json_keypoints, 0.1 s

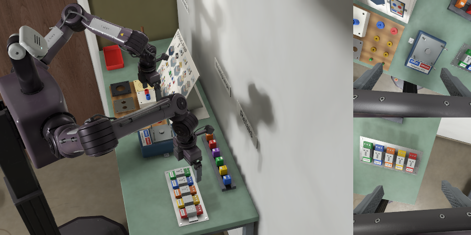R 408 -434 279, 0 0 -100, 0 -100 0, 110. L 512 26 267, 0 0 -100, 0 -100 0, 110. Base. Camera -89 -1340 1451, 34 66 -67, 85 -52 -7
{"right": {"points": [408.7, -434.0, 399.2, 408.4, -368.7, 279.3, 408.5, -498.7, 279.1]}, "left": {"points": [512.1, 25.5, 387.3, 511.9, -39.2, 267.1, 511.8, 90.8, 267.5]}, "base": [0.0, 0.0, 0.000]}

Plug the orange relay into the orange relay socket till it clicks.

{"right": {"points": [408.7, -433.6, 399.1, 408.4, -368.4, 279.2, 408.4, -498.4, 279.1]}, "left": {"points": [512.0, 25.6, 387.4, 511.7, -39.1, 267.2, 511.8, 90.9, 267.5]}, "base": [38.9, 34.3, -0.007]}
